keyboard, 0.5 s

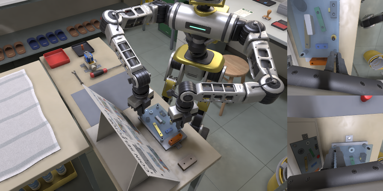R -12 756 612, 0 100 1, 71 -1 70, 8. L 157 755 538, 0 100 0, 93 0 36, 7. Base. Camera 803, 0 73 69, 100 0 0

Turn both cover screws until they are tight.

R> q28 z10 L> s1 q28 z11
